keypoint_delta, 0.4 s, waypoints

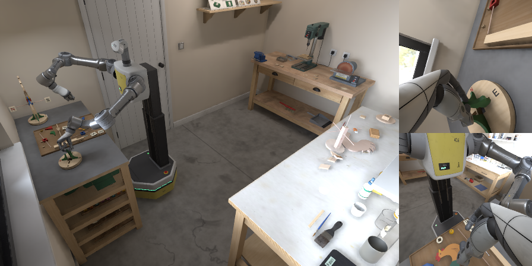R -1046 911 1710, -3 90 44, 93 19 -32, 16, tips 16 28 122, 17 74 124, 6 47 80, -11 43 71. L -965 1139 1317, 21 87 -46, 95 -6 32, 0, tips 17 -36 122, 20 -57 123, 7 -48 67, -11 -47 60. Base. Camera 2081, 0 59 81, 100 0 0

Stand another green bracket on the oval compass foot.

R500500500t500500500i500500500m500500500r500500500 L494500497503499502503501503t498495498i501506497m500500501r500500500 B500500500
